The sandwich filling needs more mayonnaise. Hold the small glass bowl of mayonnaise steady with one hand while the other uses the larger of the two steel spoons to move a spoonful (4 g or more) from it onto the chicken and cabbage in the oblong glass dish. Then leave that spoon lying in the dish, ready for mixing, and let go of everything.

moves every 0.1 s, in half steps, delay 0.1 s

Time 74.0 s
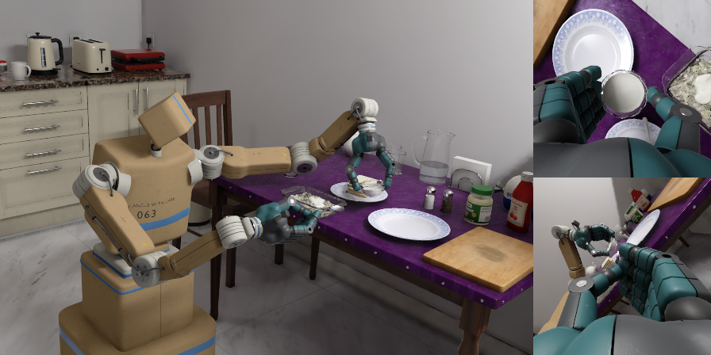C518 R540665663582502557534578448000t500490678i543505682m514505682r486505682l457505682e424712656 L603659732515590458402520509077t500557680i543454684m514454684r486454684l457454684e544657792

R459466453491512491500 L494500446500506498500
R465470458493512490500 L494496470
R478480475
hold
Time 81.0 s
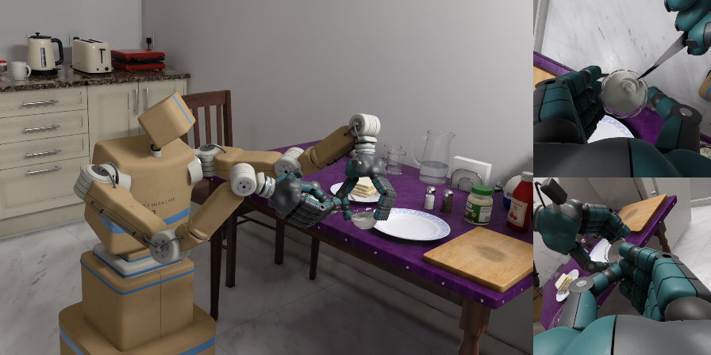C518 R554654654593532520498557418000t500490678i543505682m514505682r486505682l457505682e437693658 L586660666506592461411522539077t500557680i543454684m514454684r486454684l457454684e530646737

R494520498510496475500
R494518496510496475500
R494516496508496473500
R492518497508496473500
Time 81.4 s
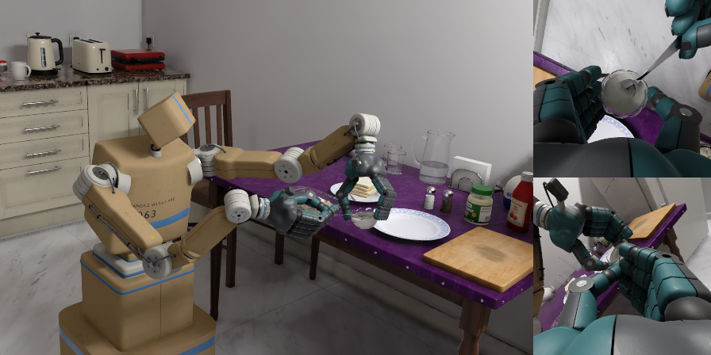C518 R554659653596512525512562423000t500490678i543505682m514505682r486505682l457505682e432706660 L586660666506592461411522539077t500557680i543454684m514454684r486454684l457454684e530646737

R492516497510496473500
R492508497511498477500
R490500497507498482500
R486486499503498488500
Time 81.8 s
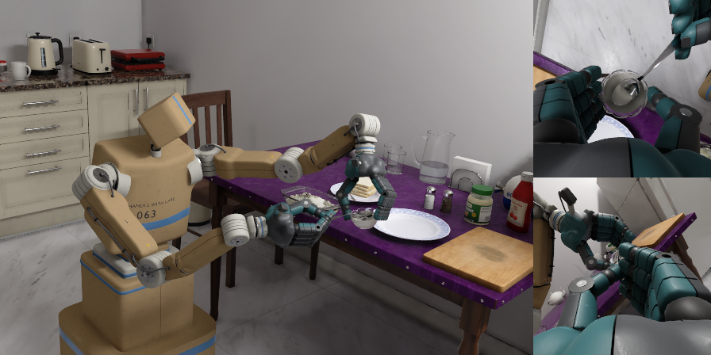C518 R553663652596492527526564427000t500490678i543505682m514505682r486505682l457505682e427715664 L586660666506592461411522539077t500557680i543454684m514454684r486454684l457454684e530646737

R486476499504500494500
R486468501
R486470503
R488478503
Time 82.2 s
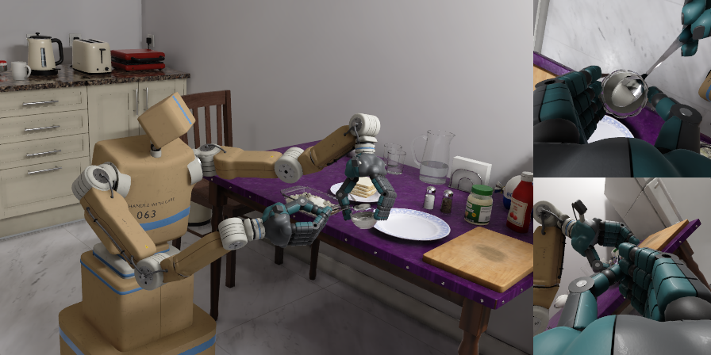C518 R550659652595486527530564429000t500490678i543505682m514505682r486505682l457505682e426716663 L586660666506592461411522539077t500557680i543454684m514454684r486454684l457454684e530646737

R492484503
R494490500
hold
R496496500500500498500
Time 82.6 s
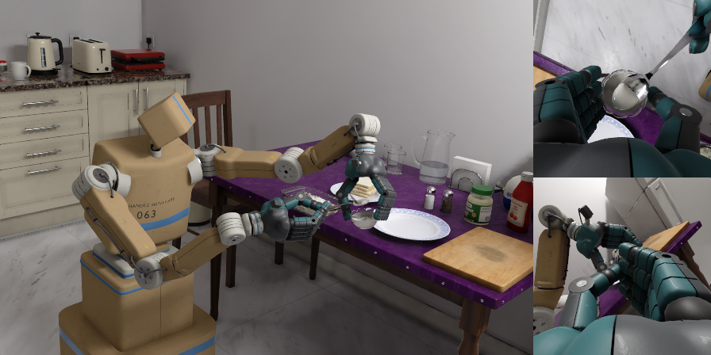C518 R549656652595486527530564429000t500490678i543505682m514505682r486505682l457505682e426716662 L586660666506592461411522539077t500557680i543454684m514454684r486454684l457454684e530646737

hold
hold
hold
hold
